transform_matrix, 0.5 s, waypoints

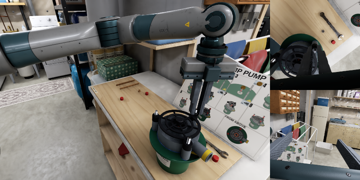R 520 -382 536, 98 19 -7, 18 -98 -3, 128. L 650 -81 205, 0 0 -100, 83 -56 0, 13. Base. Camera 298 -293 491, 44 74 -50, 86 -51 -1
right matrix: 0.077 0.184 0.980 0.520 -0.019 -0.982 0.186 -0.382 0.997 -0.033 -0.072 0.536; gripper: 0.128
left matrix: 0.562 0.827 0.001 0.650 0.827 -0.562 -0.001 -0.081 0.000 0.002 -1.000 0.205; gripper: 0.013
base: 0.000 0.000 0.000

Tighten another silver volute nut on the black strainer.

left matrix: 0.968 -0.252 -0.007 0.649 -0.252 -0.968 0.004 -0.081 -0.007 -0.002 -1.000 0.205; gripper: 0.000
